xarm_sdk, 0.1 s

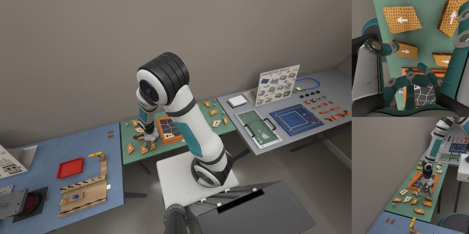R 374 221 61, -4 0 -100, 61 -79 -2, 50, tips 0 -49 146, 111 -36 130, 14 20 147, -15 20 147, 20 7 93. Base. Camera 9 167 867, 53 -17 -83, -30 -95 0
arm.set_servo_cartesian([373.8, 221.3, 61.3, -178.7, 1.7, 37.4])
arm.set_gripper_position(267)
arm.move_thumb(0.0, -49.0, 146.4)
arm.move_index(110.6, -36.2, 129.9)
arm.move_middle(14.2, 20.1, 146.8)
arm.move_ring(-14.8, 19.8, 146.6)
arm.move_little(19.9, 6.7, 93.3)
base.move(0.0, 0.0, 0.0)

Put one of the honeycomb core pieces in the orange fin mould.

arm.set_servo_cartesian([362.5, 262.2, 57.5, -179.6, 0.6, 22.1])
arm.set_gripper_position(265)
arm.move_thumb(0.0, -49.0, 146.5)
arm.move_index(111.3, -36.5, 129.2)
arm.move_middle(14.9, 20.2, 146.6)
arm.move_ring(-14.6, 20.0, 146.5)
arm.move_little(20.0, 6.7, 93.2)
